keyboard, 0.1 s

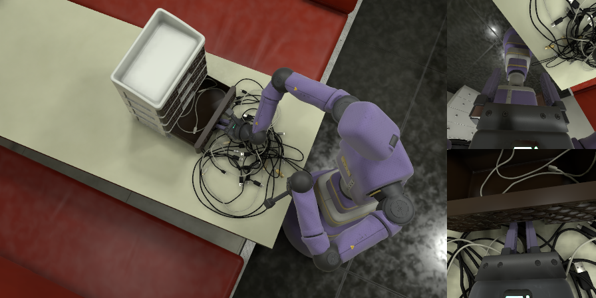R -57 1861 634, -74 51 43, 51 0 86, 14. L 182 1650 328, 0 100 0, -35 0 94, 68. Camera 1883, -2 96 28, 100 2 0

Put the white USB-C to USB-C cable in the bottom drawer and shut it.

R> a3 r3 w1
